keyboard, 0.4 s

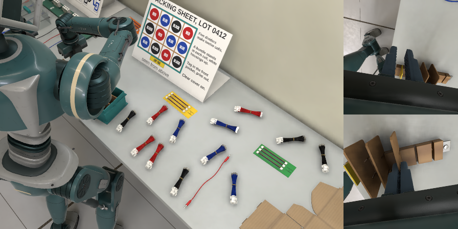R -405 1066 1125, 0 100 0, 72 0 70, 3. L -591 1008 1126, 1 100 0, 72 0 70, 16. Base. Camera 1132, 0 78 62, 100 0 0

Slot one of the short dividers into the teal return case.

R> r10 x2
